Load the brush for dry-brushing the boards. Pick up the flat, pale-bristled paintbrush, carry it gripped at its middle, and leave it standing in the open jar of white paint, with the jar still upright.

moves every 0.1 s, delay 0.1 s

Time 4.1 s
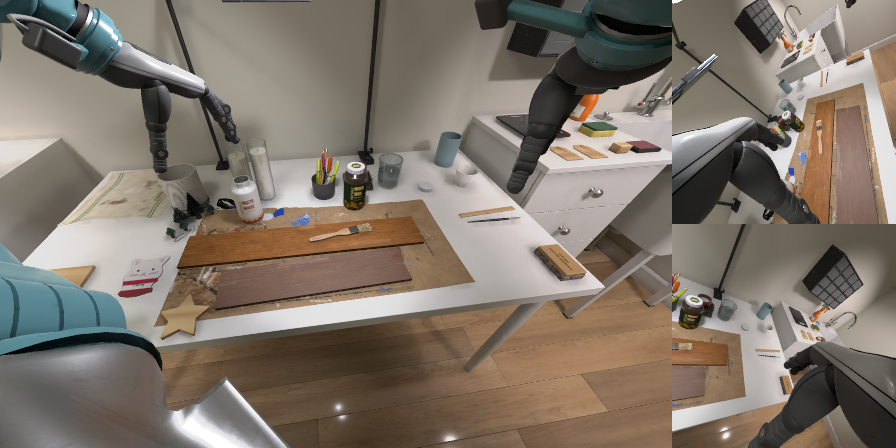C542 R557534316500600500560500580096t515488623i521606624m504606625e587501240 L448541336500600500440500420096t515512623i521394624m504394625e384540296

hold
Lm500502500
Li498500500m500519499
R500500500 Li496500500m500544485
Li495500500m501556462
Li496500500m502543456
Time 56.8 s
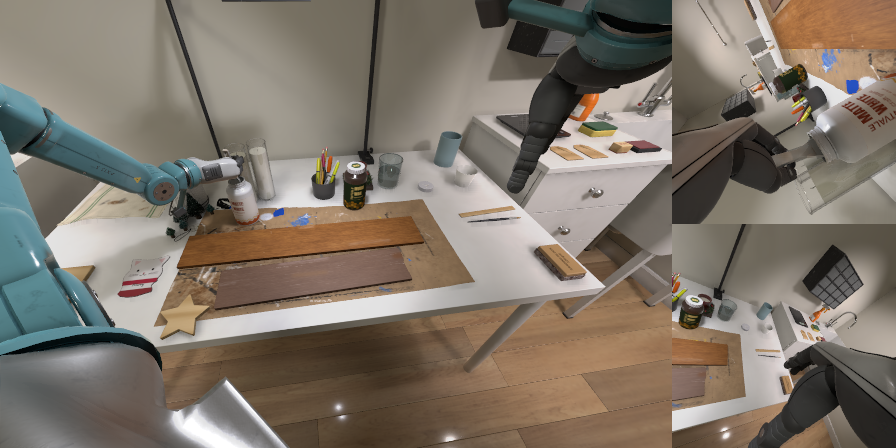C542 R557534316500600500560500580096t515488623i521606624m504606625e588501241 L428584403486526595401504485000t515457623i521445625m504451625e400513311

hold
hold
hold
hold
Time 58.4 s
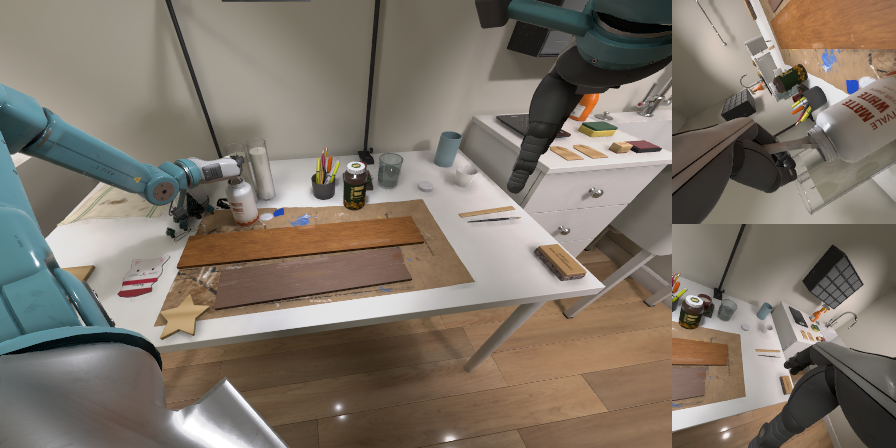C542 R557534316500600500560500580096t515488623i521606624m504606625e587501241 L428584403486526595401504485000t515458623i521446625m504451625e400513311

hold
hold
hold
hold
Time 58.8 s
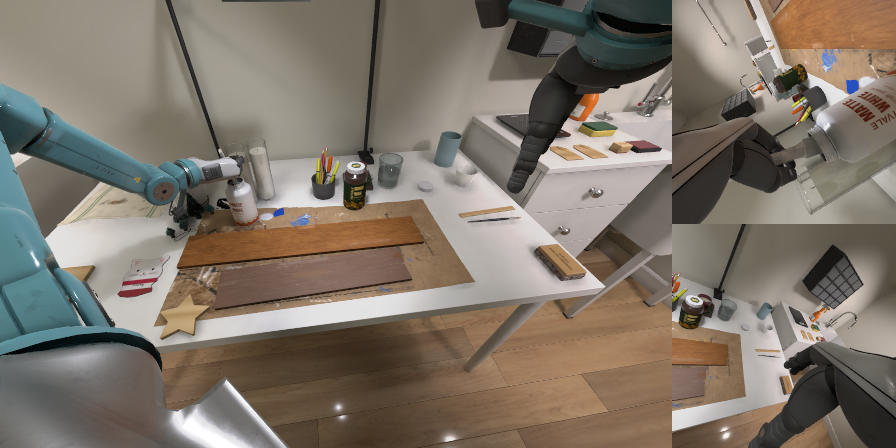C542 R557534316500600500560500580096t515488623i521606624m504606625e587501241 L428584403486526595401504485000t515458623i521446625m504451625e400513311

hold
hold
hold
hold
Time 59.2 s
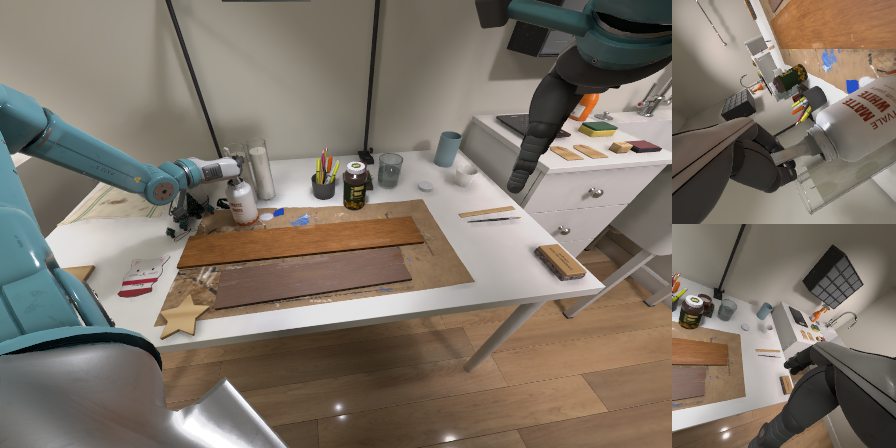C542 R557534316500600500560500580096t515488623i521606624m504606625e588501241 L428584403486526595401504485000t515458624i521446625m504451625e400513311

hold
Lt500495498i500503498
Lt501487495i500508496m500504498
Lt502483493i499511495m500505497
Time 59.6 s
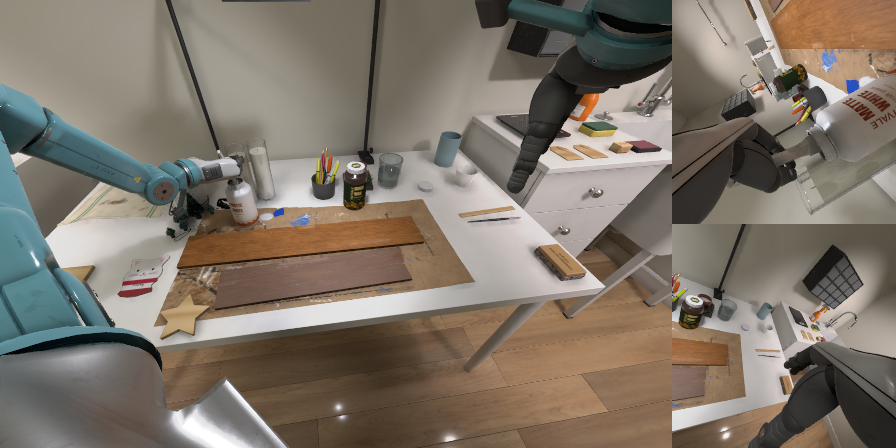C542 R557534316500600500560500580096t515488623i521606624m504606625e587501241 L428584403486526595401504485000t515457623i521446625m504451625e400513311

Li499510496
hold
hold
hold
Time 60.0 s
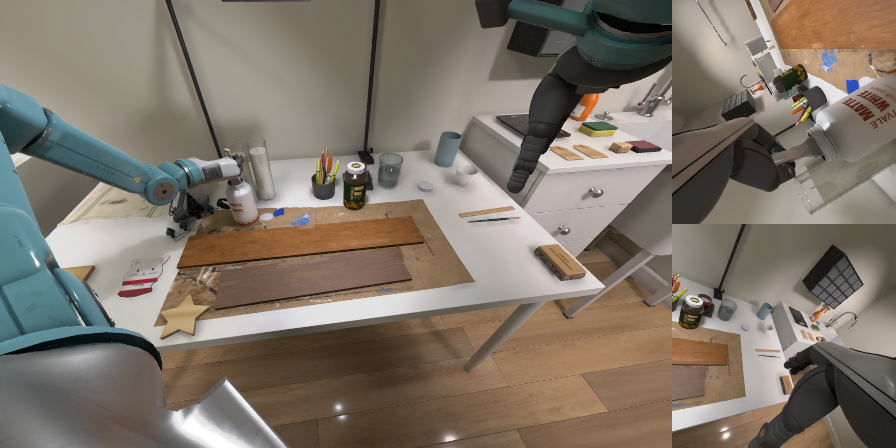C542 R557534316500600500560500580096t515488623i521606624m504606625e587501241 L428584402486526595401504485000t515454623i520446624m504452624e400513311

hold
hold
hold
hold
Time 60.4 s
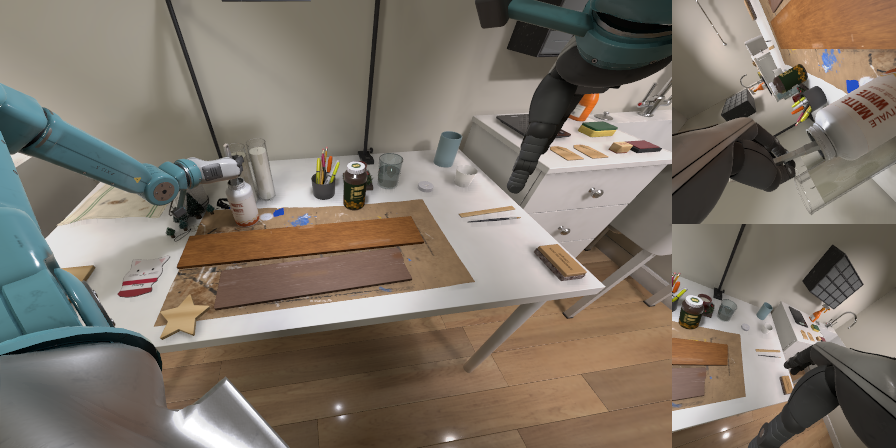C542 R557534316500600500560500580096t515488623i521606624m504606625e587501241 L428584403486526595401504485000t515454622i521446624m504452624e400513311

hold
Lt502487495i500510497
Lt501496498i500504499m500501500
Lt500503500i500499500m500498501
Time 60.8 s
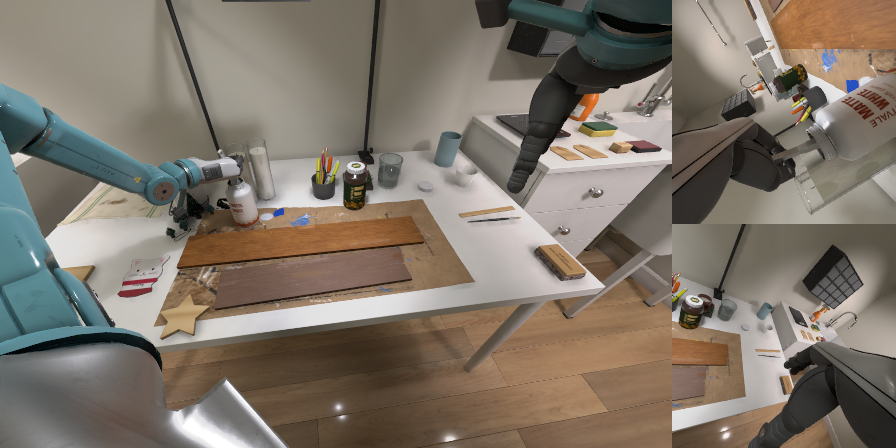C542 R557534316500600500560500580096t515488623i521606624m504606625e587501241 L428584403486526595401504485000t515454622i521446625m504452624e400513311

Li500499500
Lm500499500
L500504498503500501500
L501509495507500502500i500501500
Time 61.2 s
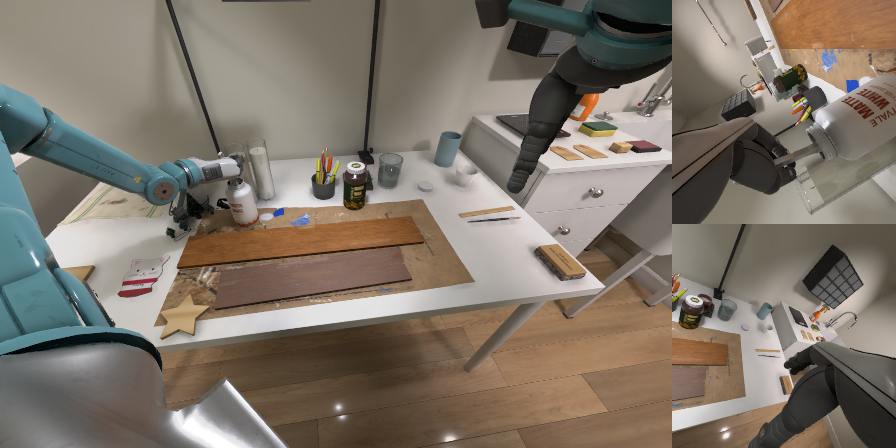C542 R557534316500600500560500580096t515488623i521606624m504606625e587501241 L428584403486526595401504485000t515457623i521445625m504451625e400513311

L502513492510501503500t500492498i499506498m501503499
L502514492512501504500t501485495i499510496m501505498
L502514492512500504500t500488496i499509497m500504499
L501514493512500503500i500508497m500504498
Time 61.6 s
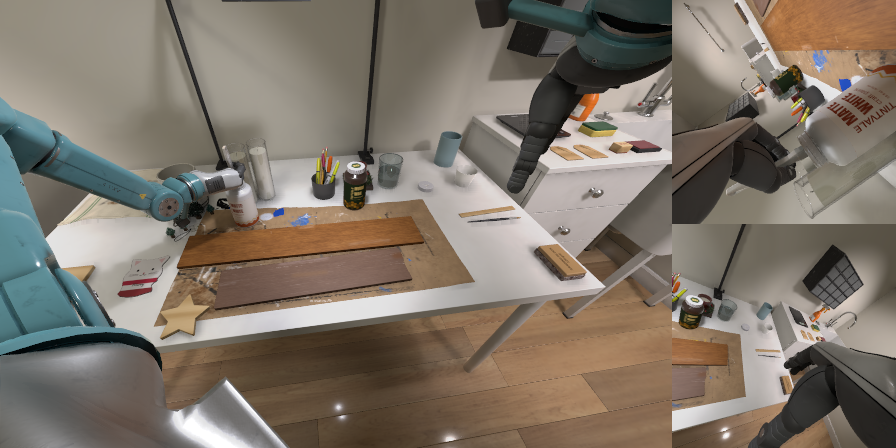C542 R557534316500600500560500580096t515488623i521606624m504606625e588501241 L428588400486513598401502486000t516455622i521446625m505452624e397521311

L501510494509500502500t501486494i499511495m500505497
L500505497t501491497i499507497m501503498
L500501499501500501500t501496499i499503499m500501500
hold
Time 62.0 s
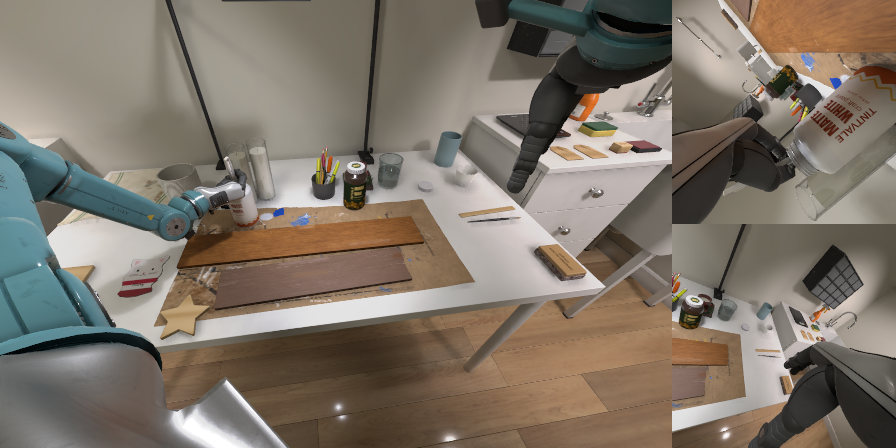C542 R557534316500600500560500580096t515488623i521606624m504606625e588501240 L429591398486500599401501486000t515454622i521446625m504452624e395529310

Li500505498m500502499
Lt501494498
hold
Lt501493498i499506498
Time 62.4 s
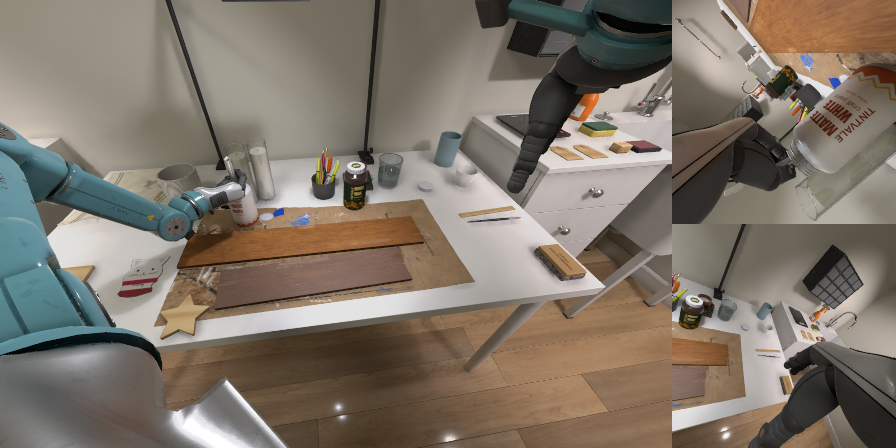C542 R557534316500600500560500580096t515488623i521606624m504606625e588501241 L429591398486500599401500486000t516455623i521446625m504452625e395529310

hold
Lt500493497m500503499
Lt501492497i499507498
Li500508497
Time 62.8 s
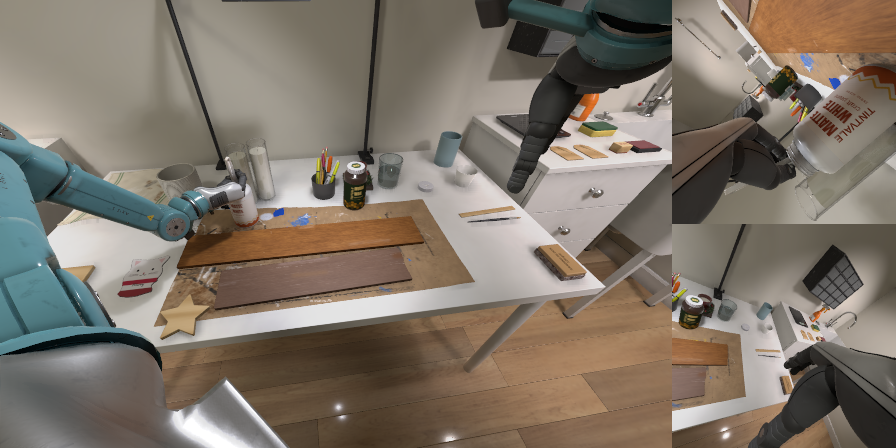C542 R557534316500600500560500580096t515488623i521606624m504606625e587501241 L429591398486500599401500486000t516455623i521445625m504452625e395529310

Lt501491497
Lm501504498
Lt501490496i499508497
hold
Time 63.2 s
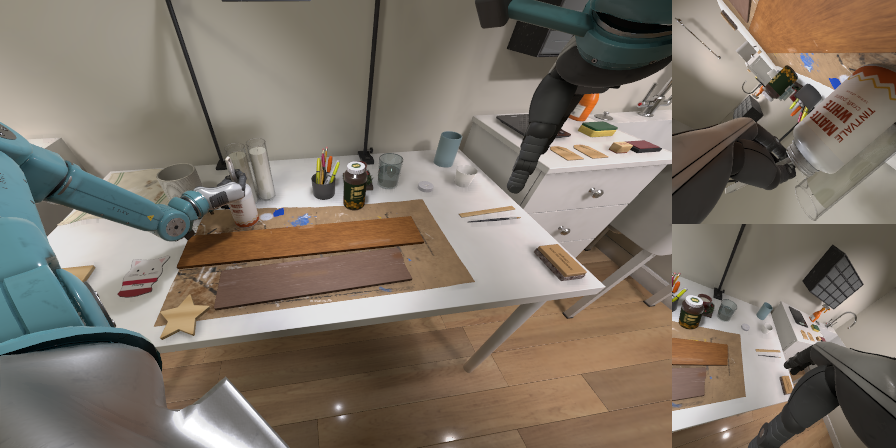C542 R556534316500600500560500580096t515488623i521606624m504606625e587501241 L429591398486500599401500486000t516454623i522446625m504452625e395529311

hold
Lt501490496i499509496
hold
Lt501489495i499510496
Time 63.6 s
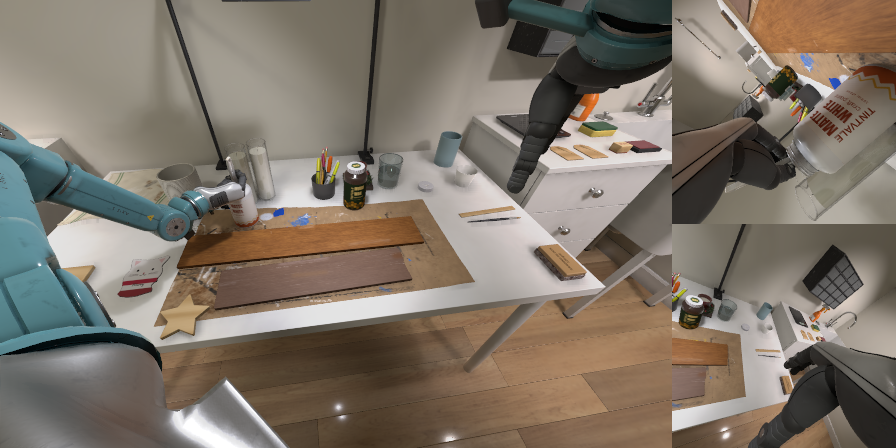C542 R556534316500600500560500580096t515488623i521606624m504606625e587501241 L429591398486500599401500486000t516454623i522446625m505453625e395529311

hold
hold
L501500498t501488495
L501500497m500505497
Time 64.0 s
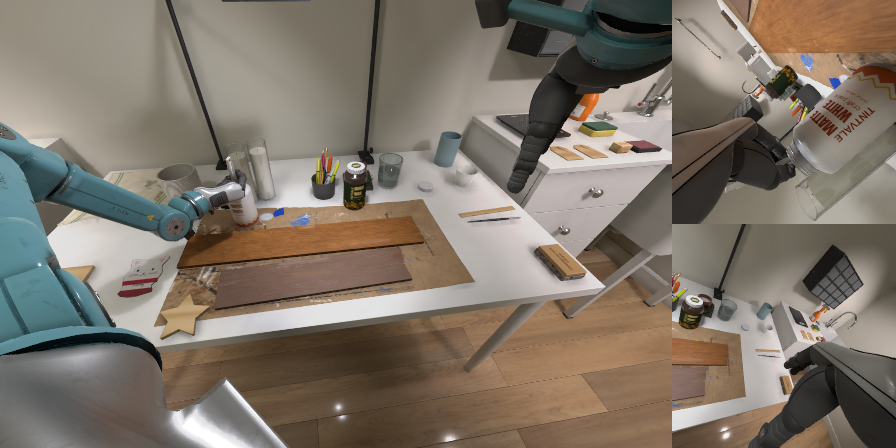C542 R556534316500600500560500580096t515488623i521606624m504606625e587501241 L429591398486500599401500486000t516454623i522446625m505453625e395529311

Li498510496
L500500499t501487495i498511496
hold
hold
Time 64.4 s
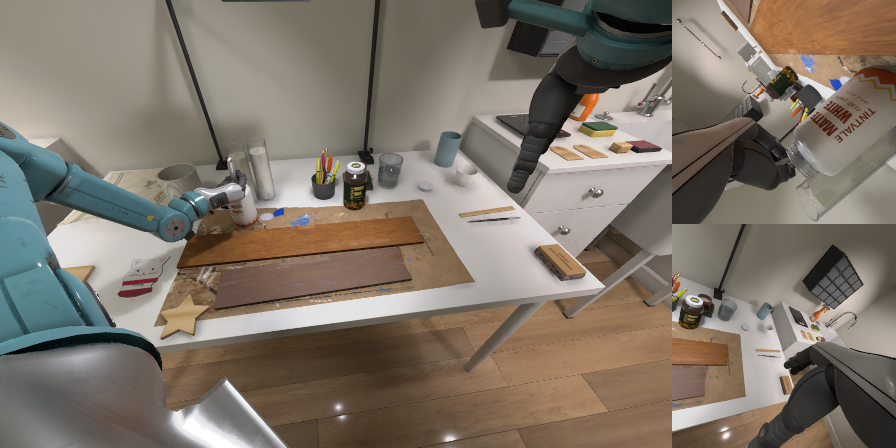C542 R556534316500600500560500580096t515488623i521606624m504606625e587501241 L429591397486500599401500486000t515454623i521446625m504453624e395529311

Lt502486494i500512495
hold
Lt502485493
Lm500505497
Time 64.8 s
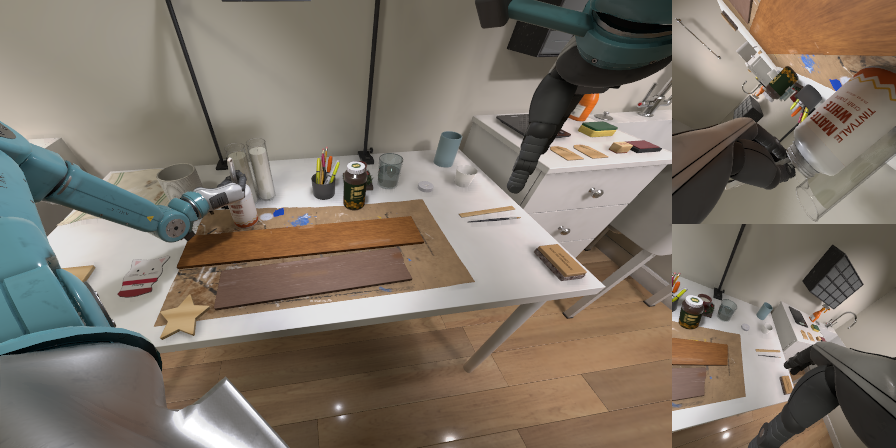C542 R557534316500600500560500580096t515488623i521606624m504606625e588501241 L429591397486500599401500486000t516454623i522446625m504453624e395529311

Li498512495
hold
hold
hold
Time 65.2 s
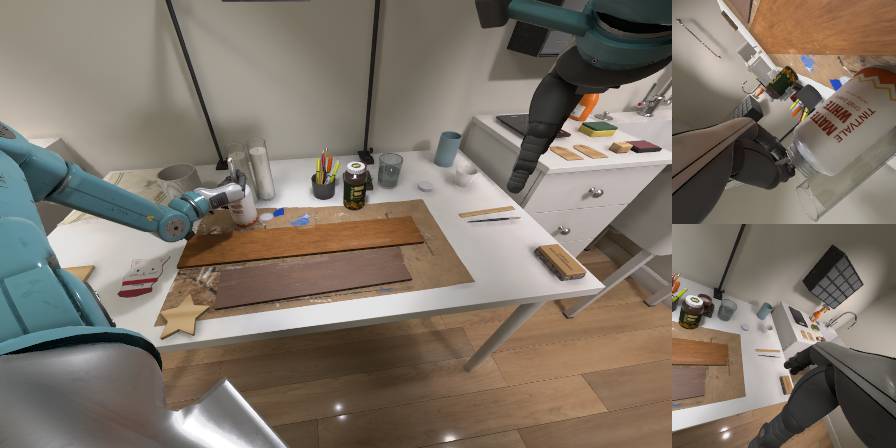C542 R557534316500600500560500580096t515488623i521606624m504606625e588501241 L429591397486500599401500486000t515453623i521446625m503453624e395529311

hold
hold
hold
hold
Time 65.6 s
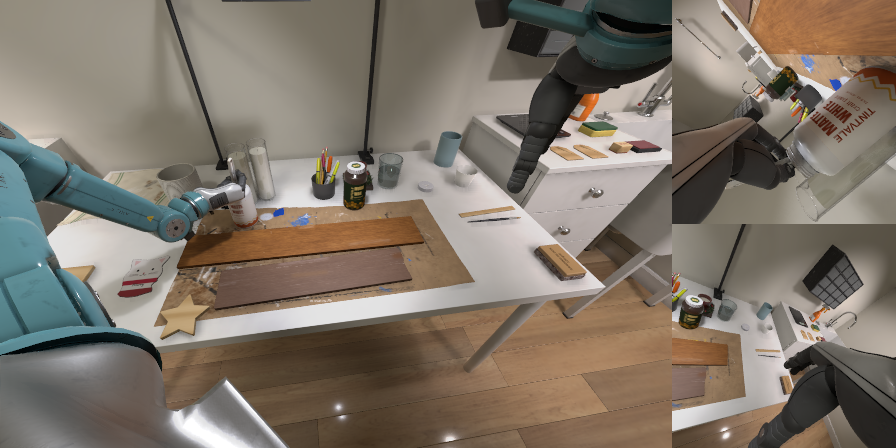C542 R557534316500600500560500580096t515488623i521606624m504606625e588501241 L429591397486500599401500486000t515453623i521446625m503453624e395529311

hold
hold
hold
hold
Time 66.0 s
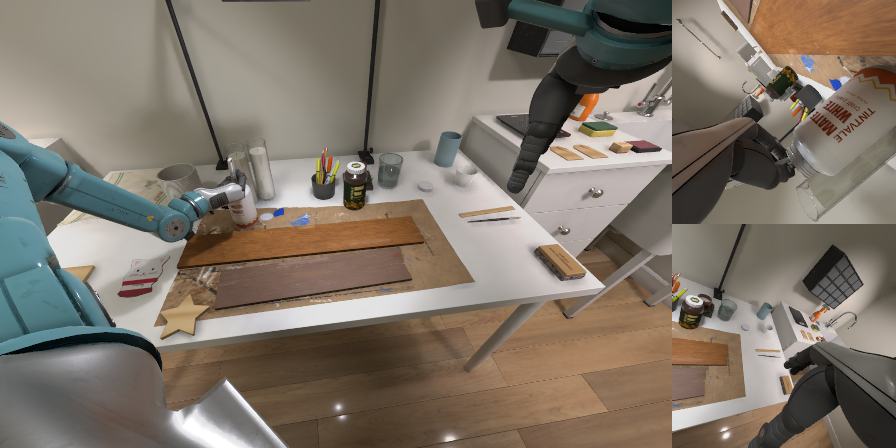C542 R557534316500600500560500580096t515488623i521606624m504606625e588501241 L429591397486500599401500486000t515453623i521446625m503453624e395529311

hold
Lt502486494
Lm501504498
hold
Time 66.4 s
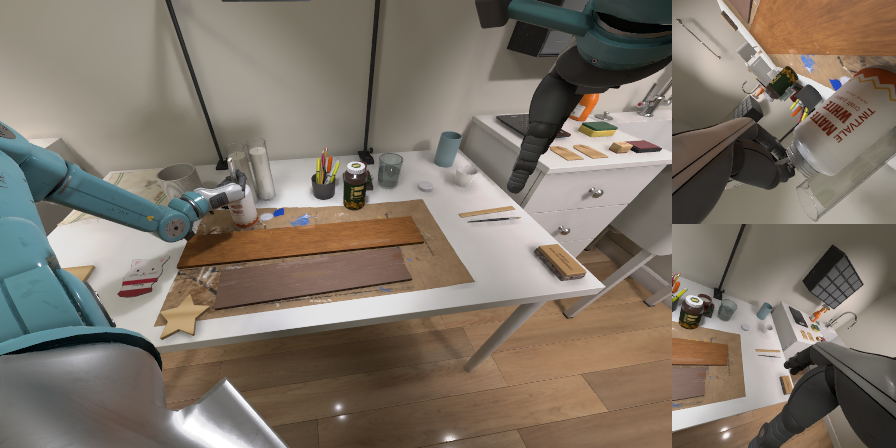C542 R557534316500600500560500580096t515488623i521606624m504606625e588501241 L429591397486500599401500486000t515453623i521446625m503453624e395529311

hold
hold
hold
hold
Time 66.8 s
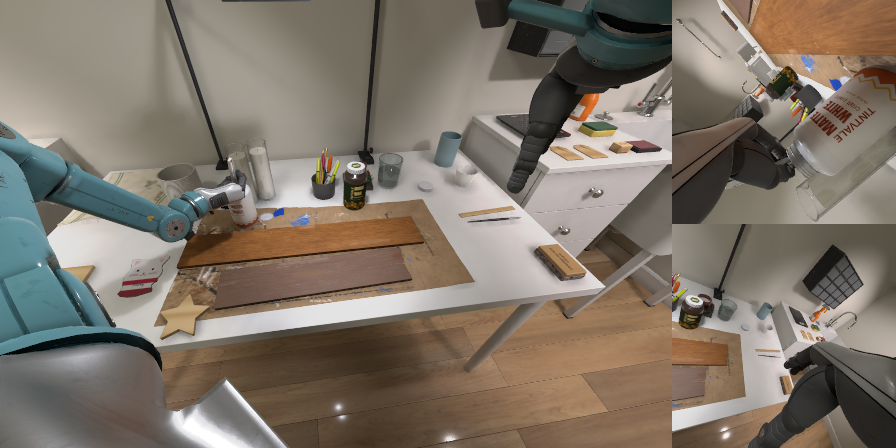C542 R557534316500600500560500580096t515488623i521606624m504606625e588501241 L429591397486500599401500486000t515453623i521446625m504453624e395529311

hold
hold
hold
hold
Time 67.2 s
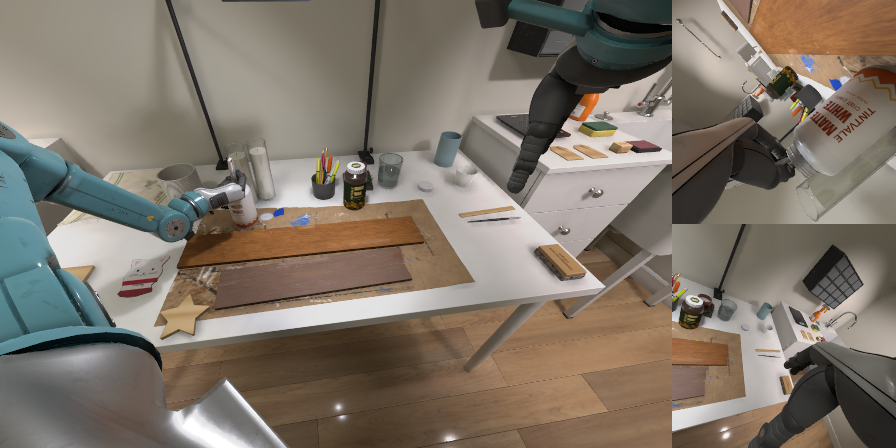C542 R557534316500600500560500580096t515488623i521606624m504606625e588501241 L429591397486500599401500486000t515453623i521446625m504453624e395529311

Lt501485493
hold
hold
hold
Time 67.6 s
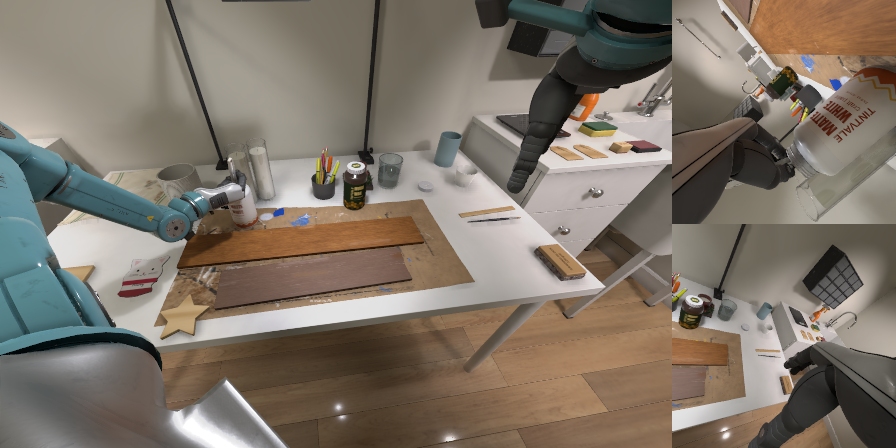C542 R557534316500600500560500580096t515488623i521606624m504606625e588501241 L429591397486500599401500486000t515453623i521446625m504453624e395529311

hold
hold
hold
hold
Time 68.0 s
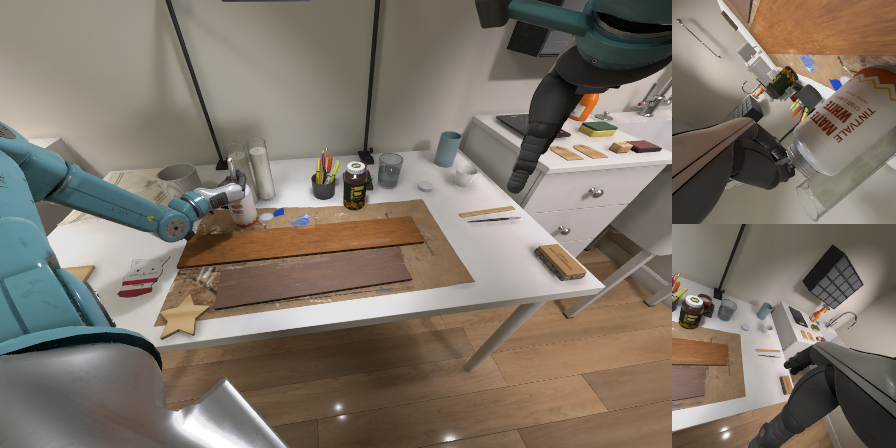C542 R557534316500600500560500580096t515488623i521606624m504606625e588501241 L429591397486500599401500486000t515453623i521446625m504453624e395529311

hold
hold
hold
hold
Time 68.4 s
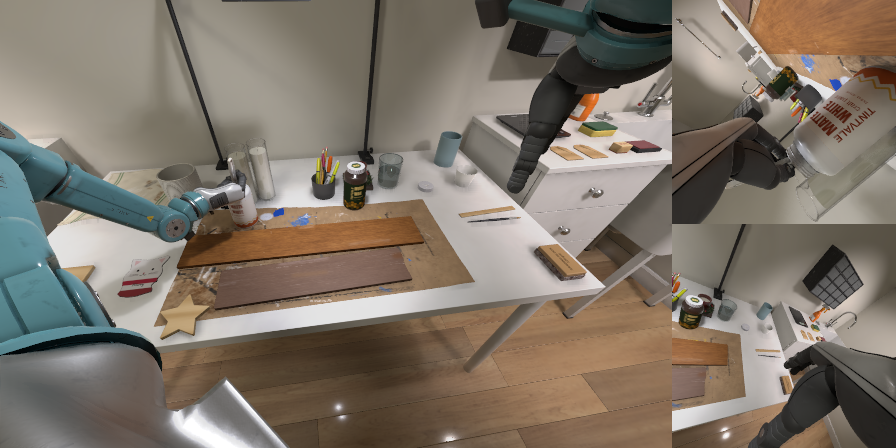C542 R557534316500600500560500580096t515488623i521606624m504606625e588501241 L429591397486500599401500486000t515453623i521446625m504453624e395529311

hold
hold
hold
hold
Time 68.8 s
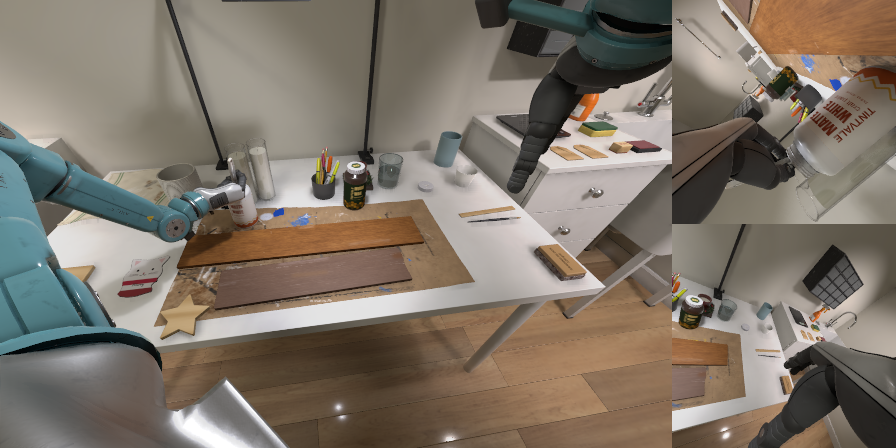C542 R557534316500600500560500580096t515488623i521606624m504606625e588501241 L429591397486500599401500486000t515453623i521446625m504453624e395529311

hold
hold
hold
hold
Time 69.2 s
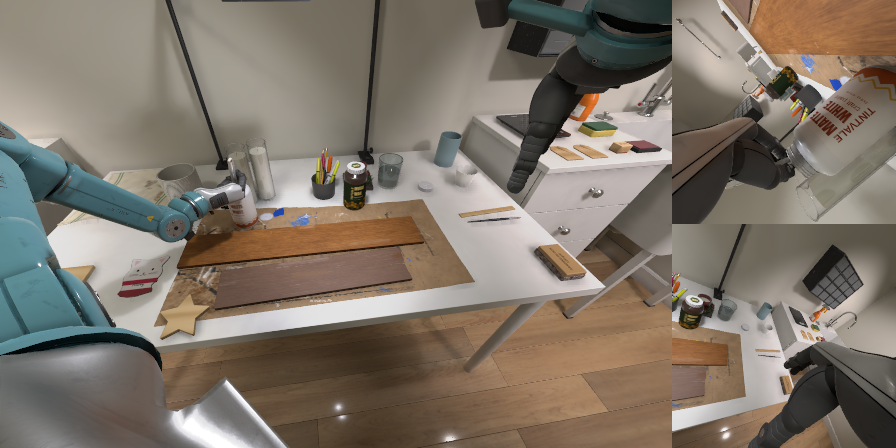C542 R557534316500600500560500580096t515488623i521606624m504606625e588501241 L429591397486500599401500486000t515453623i521446625m504453624e395529311

hold
hold
hold
hold
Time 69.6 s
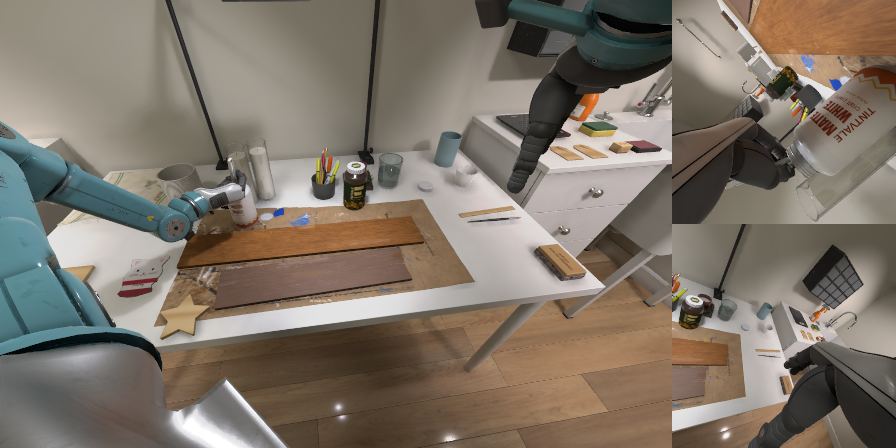C542 R557534316500600500560500580096t515488623i521606624m504606625e588501241 L429591397486500599401500486000t515453623i521446625m504453624e395529311

hold
hold
Lm501504498
hold
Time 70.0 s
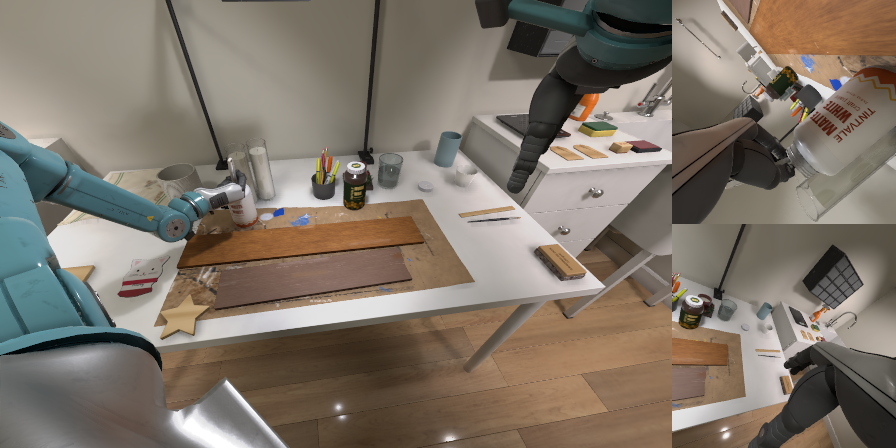C542 R557534316500600500560500580096t515488623i521606624m504606625e588501241 L429591397486500599401500486000t515453623i521446625m504453624e395529311

hold
hold
hold
hold
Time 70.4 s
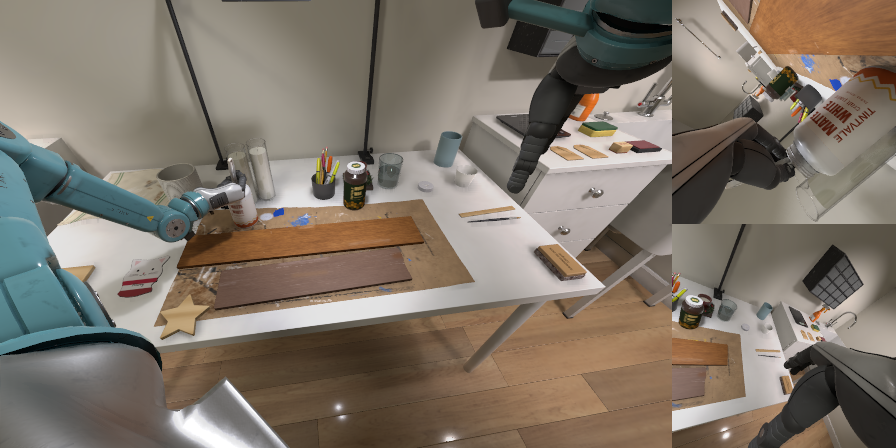C542 R557534316500600500560500580096t515488623i521606624m504606625e588501241 L429591397486500599401500486000t515453623i521446625m504453624e395529311

hold
hold
hold
hold
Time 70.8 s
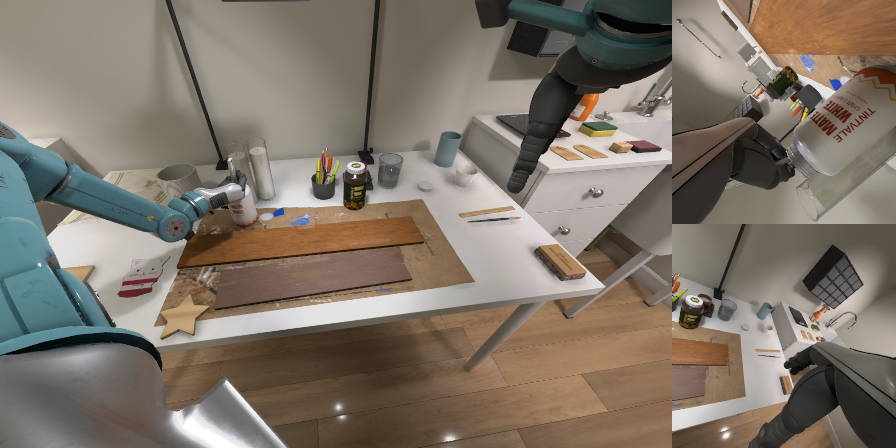C542 R557534316500600500560500580096t515488623i521606624m504606625e588501241 L429591397486500599401500486000t515453623i521446625m504453624e395529311

hold
hold
hold
hold
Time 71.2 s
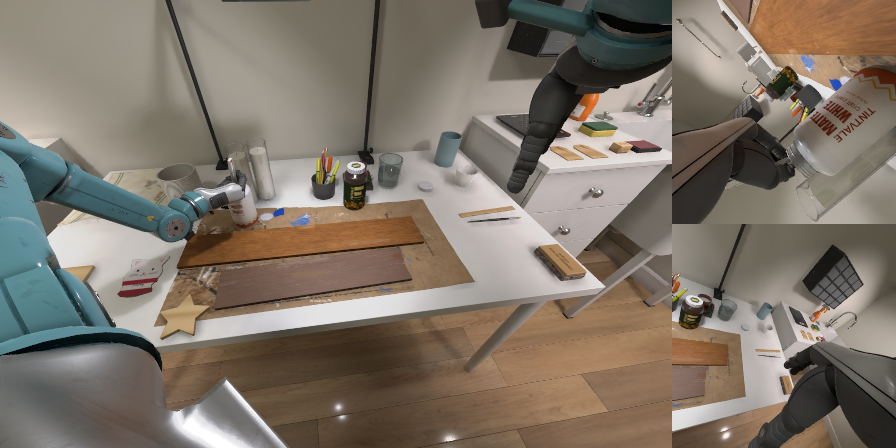C542 R557534316500600500560500580096t515488623i521606624m504606625e588501241 L429591397486500599401500486000t515453623i521446625m504453624e395529311

hold
L500500500
L500500501
L500500502
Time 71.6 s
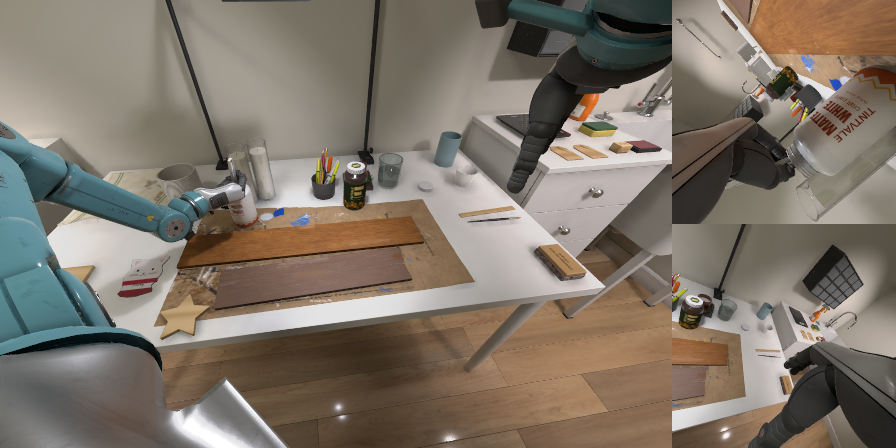C542 R557534316500600500560500580096t515488623i521606624m504606625e588501241 L429591397486500599401500486000t515453623i521446625m504453624e395529311

hold
hold
hold
Lt500496498i500501500m500501500
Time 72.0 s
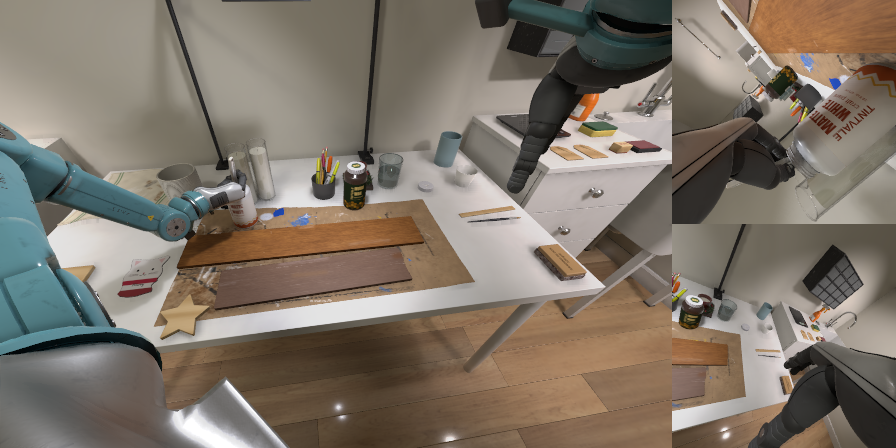C542 R557534316500600500560500580096t515488623i521606624m504606625e588501241 L429591398486500599401500486000t515453623i521446625m504453624e395529310

Lt500507501i500501500m500501500
L500500500t501505500i500501500m500501500
Lt502505499m500500499
Lt499509501m500499500
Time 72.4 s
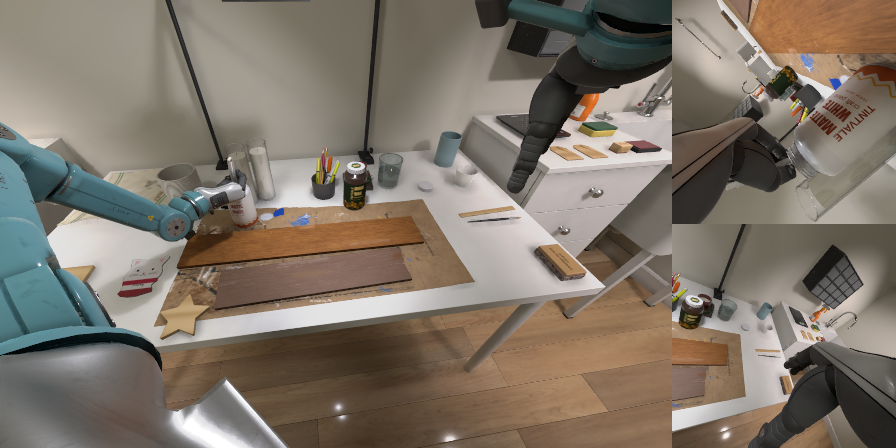C542 R557534316500600500560500580096t515488623i521606624m504606625e587501241 L429591398486500599401500486000t516456623i521445626m504454625e395529311

Lt497511501m500499500
Lt496513502
Lt497513501
Lt498514501
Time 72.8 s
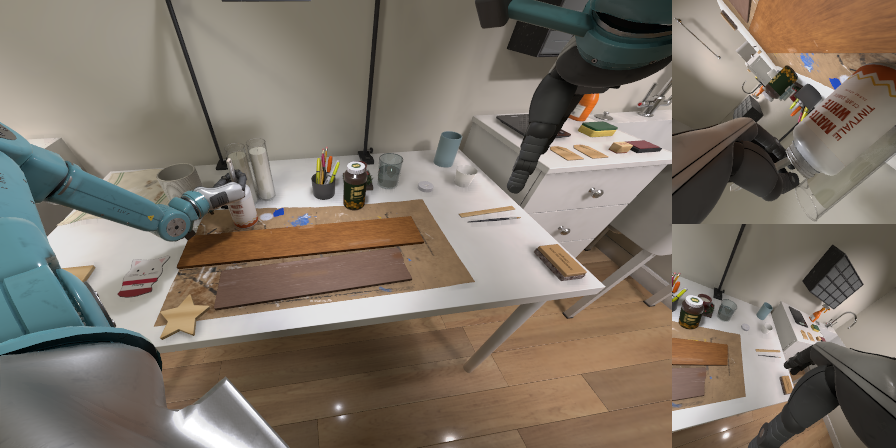C542 R557534316500600500560500580096t515488623i521606624m504606625e587501241 L429591398486500599401500486002t514467624i521446626m504453624e395529311

Lt498509500
hold
Lt500501500
Lt500499500
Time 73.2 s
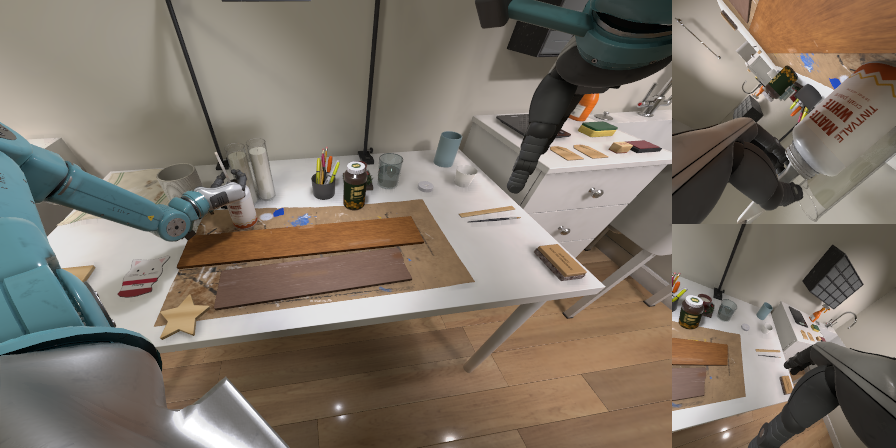C542 R556534316500600500560500580096t515488623i521606624m504606625e587501241 L429591398486500599401500486015t512480624i521446626m504453624e395529311

hold
hold
Lt500499500
hold
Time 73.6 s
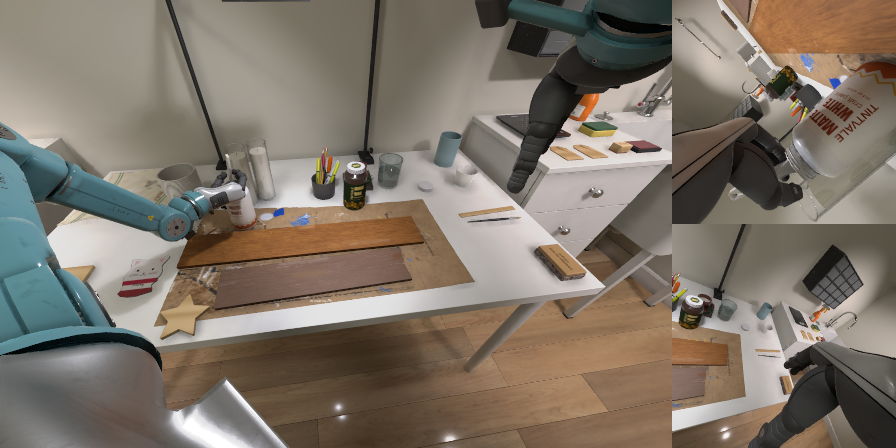C542 R557534316500600500560500580096t515488623i521606624m504606625e587501241 L429591398486500599401500486015t512479624i521446626m504453624e395529311

hold
hold
hold
hold
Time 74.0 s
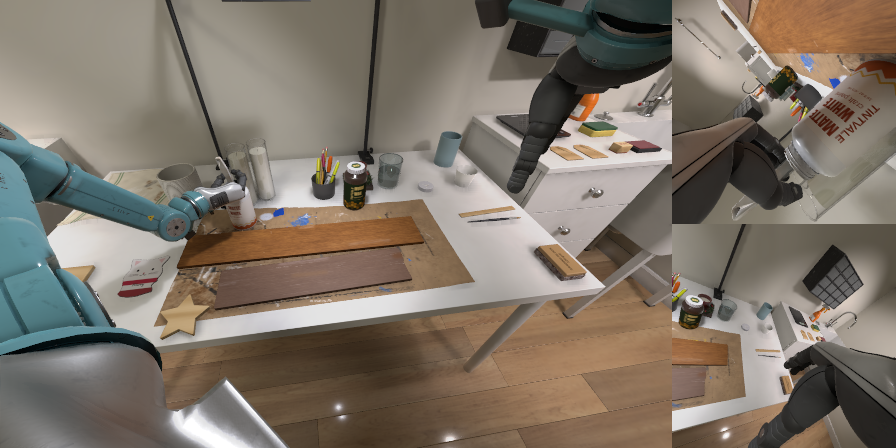C542 R557534316500600500560500580096t515488623i521606624m504606625e587501241 L429591398486500599401500486014t512479624i521446626m504453624e395529311

hold
hold
hold
hold
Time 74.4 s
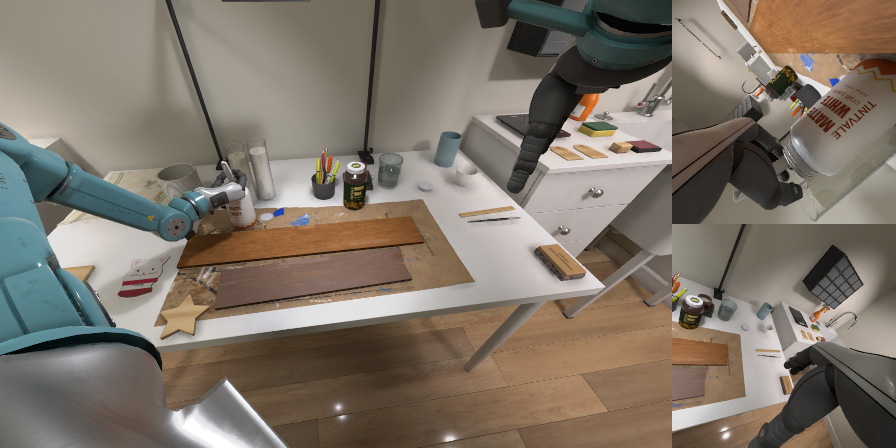C542 R557534316500600500560500580096t515488623i521606624m504606625e587501241 L429591398486500599401500486014t512479624i521446626m504453625e395529311

hold
hold
hold
hold
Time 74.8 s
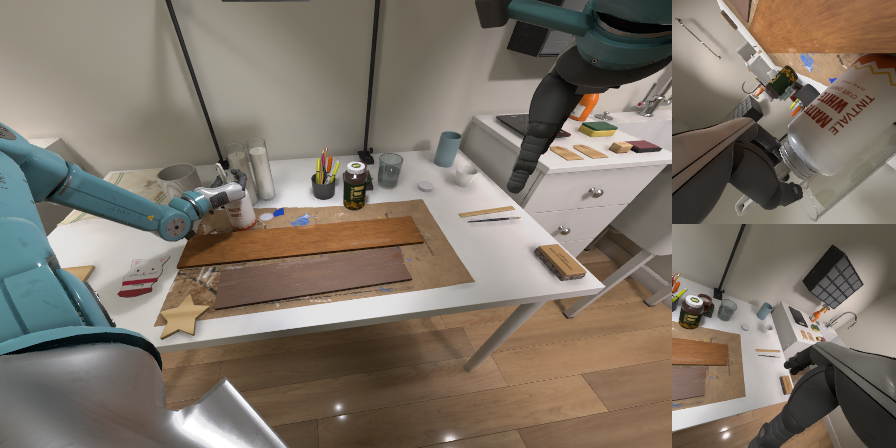C542 R557534316500600500560500580096t515488623i521606624m504606625e587501241 L429591398486500599401500486014t512479624i521446626m504453624e395529311

hold
hold
hold
hold
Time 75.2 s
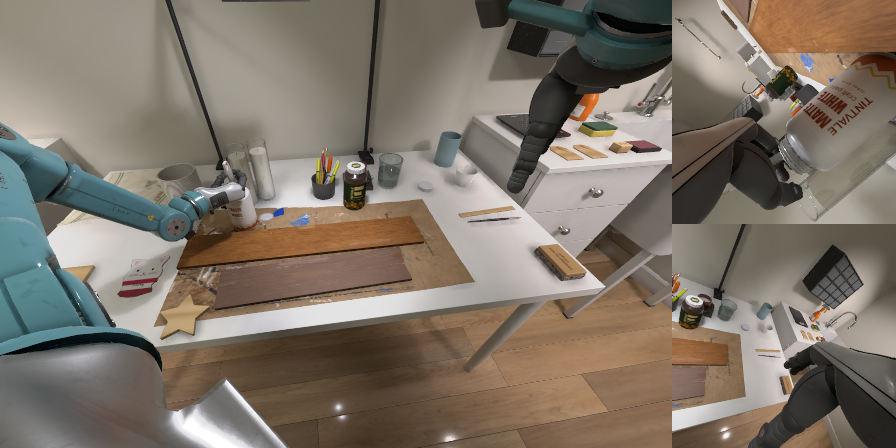C542 R557534316500600500560500580096t515488623i521606624m504606625e587501241 L429591398486500599401500486014t512479624i521446626m504453624e395529311

hold
hold
hold
hold
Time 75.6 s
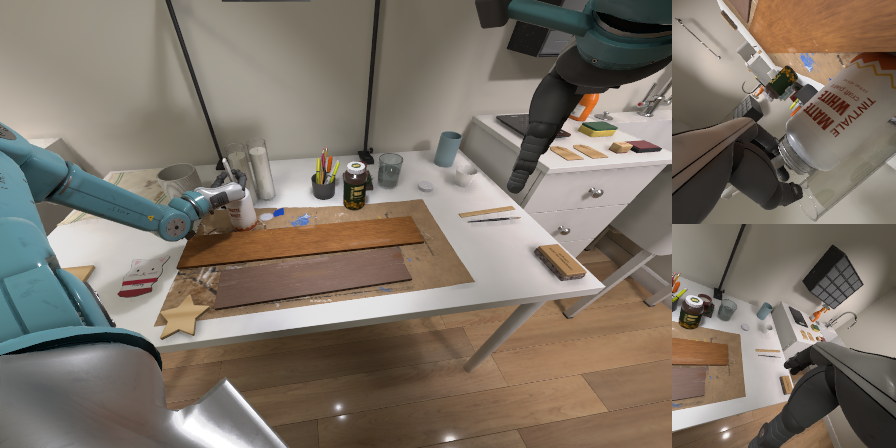C542 R557534316500600500560500580096t515488623i521606624m504606625e587501241 L429591398486500599401500486014t512479624i521446626m504453624e395529311

hold
hold
hold
hold
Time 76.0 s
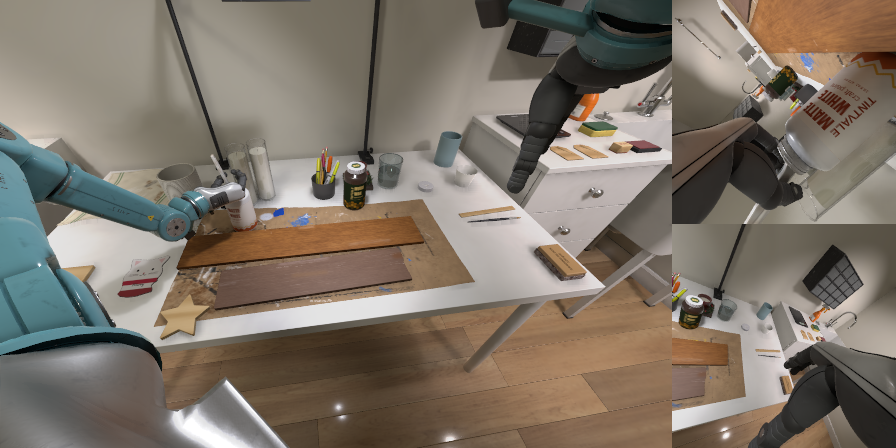C542 R557534316500600500560500580096t515488623i521606624m504606625e587501241 L429591398486500599401500486014t512479624i521446626m504453624e395529311

hold
hold
hold
hold
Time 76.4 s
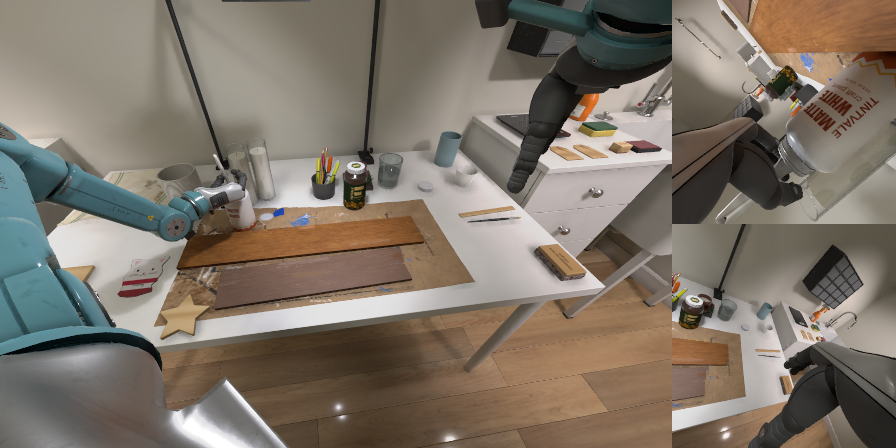C542 R557534316500600500560500580096t515488623i521606624m504606625e587501241 L429591398486500599401500486014t512479624i521446626m504453624e395529311

hold
hold
hold
hold
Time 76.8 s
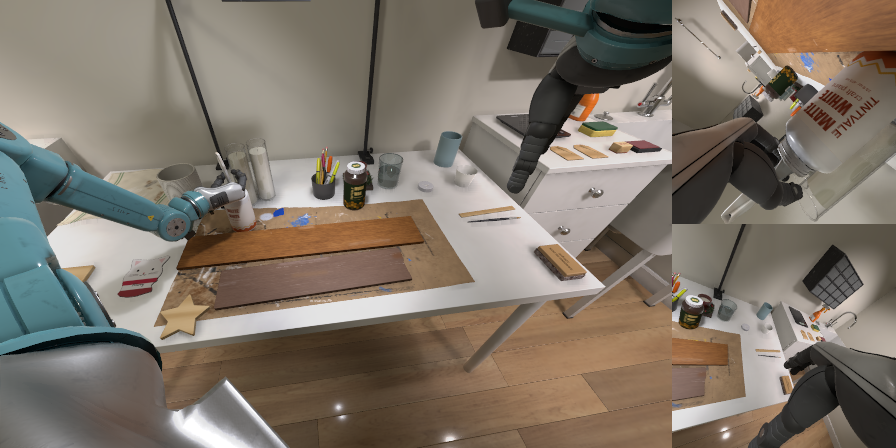C542 R557534316500600500560500580096t515488623i521606624m504606625e587501241 L429591398486500599401500486014t512479624i521446626m504453624e395529311

hold
hold
hold
hold
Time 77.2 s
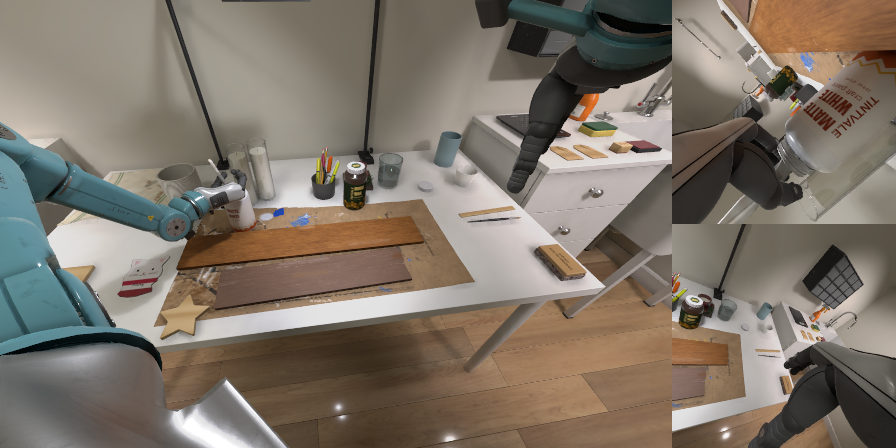C542 R556534316500600500560500580096t515488623i521606624m504606625e587501241 L429591398486500599401500486014t512479624i521446626m504453624e395529311

hold
hold
hold
hold
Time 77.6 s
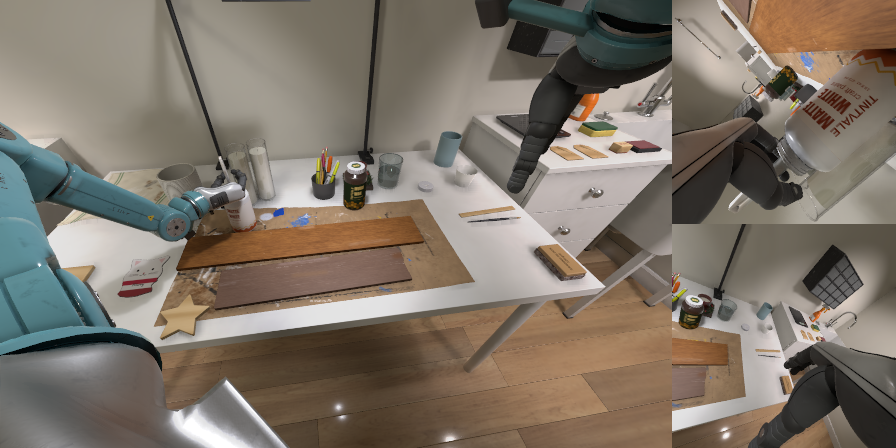C542 R557534316500600500560500580096t515488623i521606624m504606625e587501241 L429591398486500599401500486014t512479624i521446626m504453625e395529311

hold
hold
hold
hold
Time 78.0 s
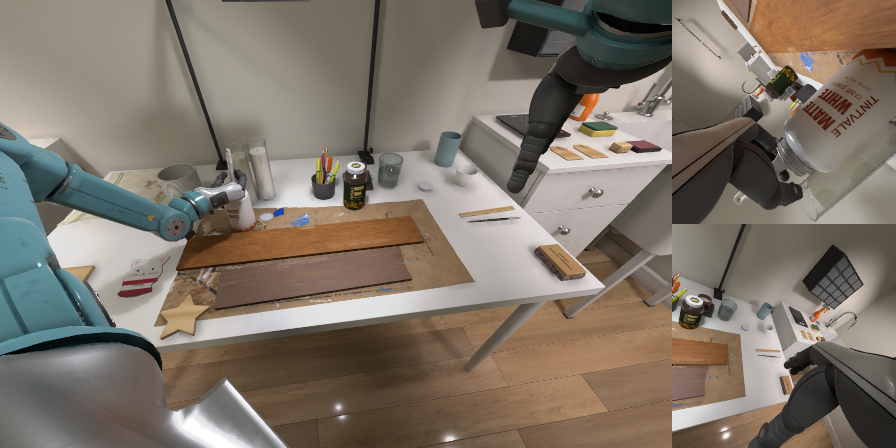C542 R557534316500600500560500580096t515488623i521606624m504606625e587501241 L429591398486500599401500486014t512479624i521446626m504453624e395529311

hold
hold
hold
hold
